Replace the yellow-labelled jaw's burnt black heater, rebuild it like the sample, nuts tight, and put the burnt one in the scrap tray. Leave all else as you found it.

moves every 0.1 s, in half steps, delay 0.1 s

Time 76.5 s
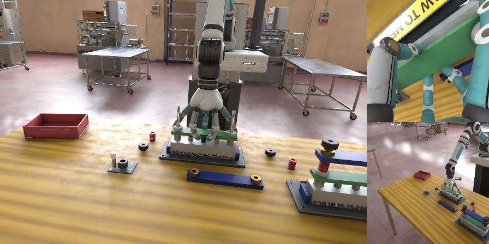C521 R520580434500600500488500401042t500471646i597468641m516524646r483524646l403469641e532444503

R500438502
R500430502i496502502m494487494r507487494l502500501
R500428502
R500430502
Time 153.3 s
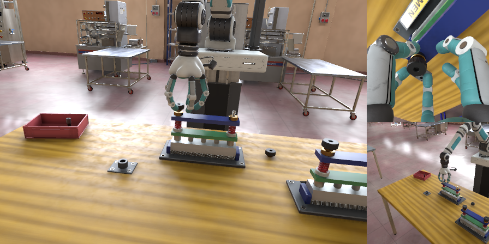C521 R504558437500600500468500405051t500468646i532490647m520527646r480528647l460492648e527433515

R451502536r501492498l503499499
R443502504t500499500r503489498l500499500
R447502473m494498499r501495499
R468502453m487497498r499498500
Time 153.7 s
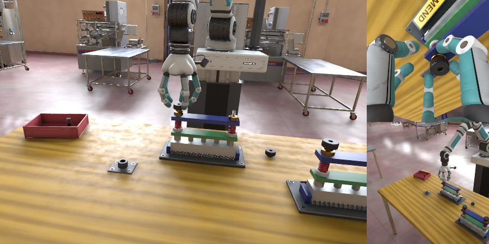C521 R497558442500600499468499405059t500466646i532489646m531530648r481529646l469490646e524432518

R498500443m491497498r499500500
R527500449i493507499m498499500
R548502472i491508498
R559500498i497504499
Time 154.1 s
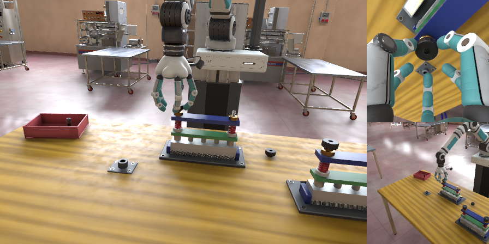C521 R495558433501600501468501405056t500459648i534487647m519527646r480527646l468490646e523438512

R551502525t500510498i500502500m501500500
R529500554
R505500565t500501500l510497499
R473500551t500499500l510498498
